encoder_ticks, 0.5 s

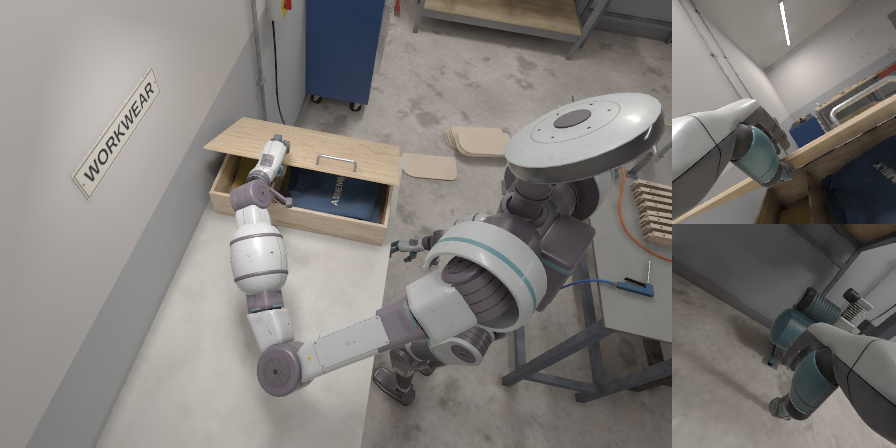R joints 3 32 -43 58 16 13 14, 352 -294 382, 17 9 -98, 88 43 20, 64, tips 21 16 153, 30 100 155, 5 101 155. L joints 45 48 -33 107 100 -37 -38, 694 111 1154, 33 -58 -74, -38 64 -67, 25, tips 21 -35 153, 30 -80 155, 6 -80 155. Torso joints 559. Base. Camera 32 710 2146, 32 -45 -84, -75 -66 6
2086,2417,1560,2711,2228,2200,2211,64,21,16,153,30,100,155,5,101,155,2563,2590,1672,3263,3185,1625,1618,25,21,-35,153,30,-80,155,6,-80,155,559,0,0,2048

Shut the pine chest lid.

2085,2416,1560,2710,2228,2200,2211,64,21,16,153,30,100,155,5,101,155,2540,2591,1685,3262,3204,1629,1588,24,22,-37,153,30,-81,155,6,-82,155,559,0,0,2048
